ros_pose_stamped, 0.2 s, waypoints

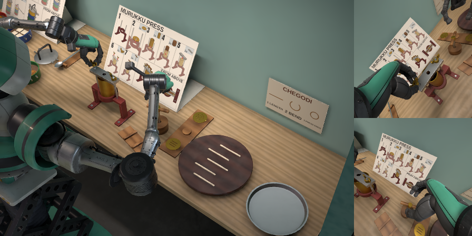R 480 -228 223, -7 38 -92, 98 19 0, 42, tips 15 18 124, 24 75 125, 6 76 125, -10 40 66, -21 40 59. L 465 48 231, 0 0 -100, -92 39 1, 9, tips 15 -34 124, 24 -59 125, 6 -57 126, -10 -43 55, -22 -42 51. Base. Camera -408 -1111 1445, 51 44 -74, 62 -78 -4
right_pose: {position: {x: 0.4799, y: -0.2281, z: 0.2229}, orientation: {x: -0.626, y: -0.755, z: -0.125, w: 0.151}}
right_gripper: {position: 0.0421}
right_thumb: {thumb_x: 0.0148, thumb_y: 0.0185, thumb_z: 0.1244}
right_index: {index_x: 0.0241, index_y: 0.0754, index_z: 0.1252}
right_middle: {middle_x: 0.0060, middle_y: 0.0757, middle_z: 0.1249}
right_ring: {ring_x: -0.0100, ring_y: 0.0399, ring_z: 0.0658}
right_little: {little_x: -0.0212, little_y: 0.0396, little_z: 0.0594}
left_pose: {position: {x: 0.4645, y: 0.0483, z: 0.2309}, orientation: {x: 0.554, y: -0.833, z: -0.003, w: 0.001}}
left_gripper: {position: 0.0092}
left_thumb: {thumb_x: 0.0149, thumb_y: -0.0337, thumb_z: 0.1239}
left_index: {index_x: 0.0242, index_y: -0.0587, index_z: 0.1249}
left_middle: {middle_x: 0.0065, middle_y: -0.0572, middle_z: 0.1256}
left_ring: {ring_x: -0.0100, ring_y: -0.0432, ring_z: 0.0555}
left_little: {little_x: -0.0218, little_y: -0.0416, little_z: 0.0507}
base: {forward: 0.0000, left: 0.0000, turn_left: 0.000}

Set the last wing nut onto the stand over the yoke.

right_pose: {position: {x: 0.4798, y: -0.2281, z: 0.2229}, orientation: {x: -0.626, y: -0.755, z: -0.125, w: 0.151}}
right_gripper: {position: 0.0417}
right_thumb: {thumb_x: 0.0152, thumb_y: 0.0189, thumb_z: 0.1245}
right_index: {index_x: 0.0241, index_y: 0.0755, index_z: 0.1252}
right_ring: {ring_x: -0.0101, ring_y: 0.0399, ring_z: 0.0660}
right_little: {little_x: -0.0208, little_y: 0.0396, little_z: 0.0594}
left_pose: {position: {x: 0.4645, y: 0.0486, z: 0.2267}, orientation: {x: 0.554, y: -0.832, z: -0.003, w: 0.001}}
left_gripper: {position: 0.0000}
left_thumb: {thumb_x: 0.0149, thumb_y: -0.0437, thumb_z: 0.1209}
left_index: {index_x: 0.0233, index_y: -0.0548, index_z: 0.1235}
left_middle: {middle_x: 0.0061, middle_y: -0.0506, middle_z: 0.1228}
left_ring: {ring_x: -0.0102, ring_y: -0.0434, ring_z: 0.0553}
left_little: {little_x: -0.0214, little_y: -0.0416, little_z: 0.0507}
